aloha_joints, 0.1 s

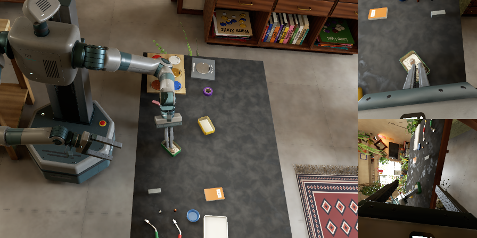R joints 67 -5 -82 94 -119 31 96, 455 413 139, -3 94 -34, 1 -34 -94, 128. L joints -44 44 63 128 -118 86 13, 307 661 24, 47 17 -87, 34 -94 0, 8. Torso joints 562. Camera 1326 644 1734, -57 2 -82, -11 99 11
[-0.770, 0.760, 1.108, 2.234, -2.067, 1.497, 0.226, 0.07, 1.173, -0.096, -1.430, 1.634, -2.070, 0.540, 1.683, 1.00, 0.562]

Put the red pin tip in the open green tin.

[-0.770, 0.761, 1.108, 2.233, -2.065, 1.499, 0.227, 0.06, 1.173, -0.096, -1.430, 1.634, -2.070, 0.540, 1.683, 1.00, 0.562]
